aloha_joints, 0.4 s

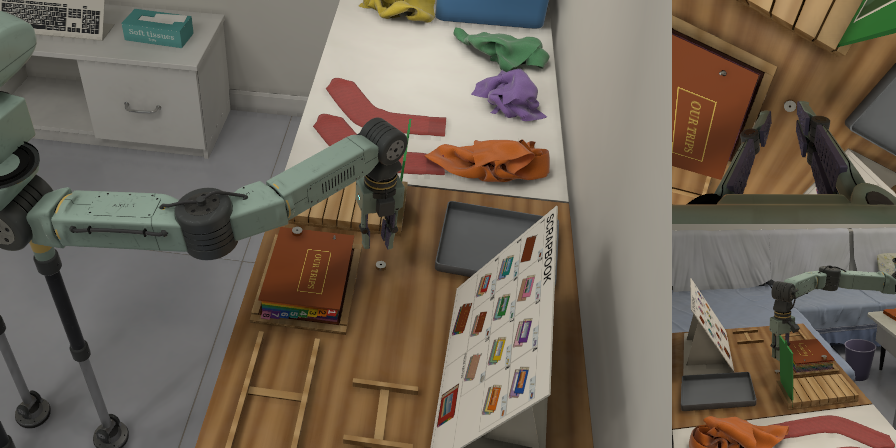R joints -4 96 -89 56 -86 94 -67, 793 352 86, 0 0 -100, 80 60 0, 33. Torso joints 607. Base. Camera 1116 -771 1191, -25 69 -68, 93 36 1
[-0.067, 1.670, -1.547, 0.972, -1.503, 1.644, -1.169, 0.27, 0.607, 0.000, 0.000, 0.000]

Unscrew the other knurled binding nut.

[0.086, 1.690, -1.515, 1.391, -1.465, 1.646, -0.084, 0.27, 0.609, 0.000, 0.000, 0.000]
